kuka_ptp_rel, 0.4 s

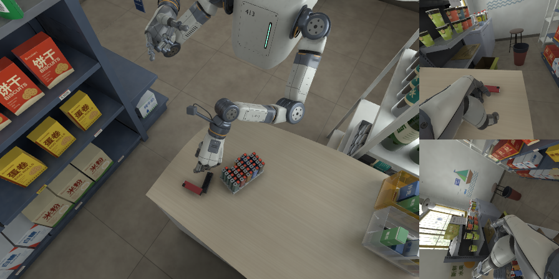R joints 42 29 5 142 52 -90 130, 428 -109 393, 46 88 10, 83 -39 -40, 72, tips 15 -12 123, 15 106 124, 6 43 74, -10 40 66, -21 39 60. L joints 42 13 -37 93 9 -85 73, 569 55 66, 20 -35 -92, -87 -49 0, 26, tips 15 -19 124, 15 -75 125, 6 -44 74, -10 -41 66, -21 -40 59. Torso joints 567. Camera 801 283 833, -38 -28 -88, -55 83 -2

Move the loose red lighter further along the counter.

R: PTP_REL {A1 -0.10, A2 -0.02, A3 -0.03, A4 0.04, A5 -0.07, A6 0.06, A7 -0.02}
R: GRIP(71.6)
L: PTP_REL {A1 7.35, A2 2.29, A3 3.88, A4 -20.61, A5 23.05, A6 19.12, A7 -29.75}
L: GRIP(25.3)
